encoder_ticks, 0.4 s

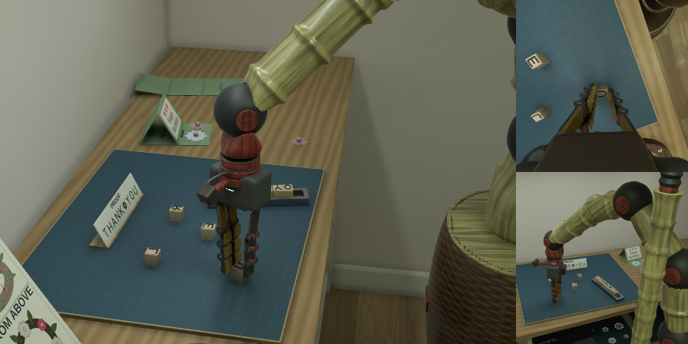R joints -26 12 29 90 0 49 142, 539 251 44, 1 0 -100, -90 43 -1, 23. Torso joints 120. Base. Camera 331 1352 811, 14 -87 -47, -99 -16 1
1749,2180,2376,3077,2044,2601,3665,23,120,0,0,2048

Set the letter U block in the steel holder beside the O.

1752,2174,2374,3080,2049,2602,3654,19,120,0,0,2048
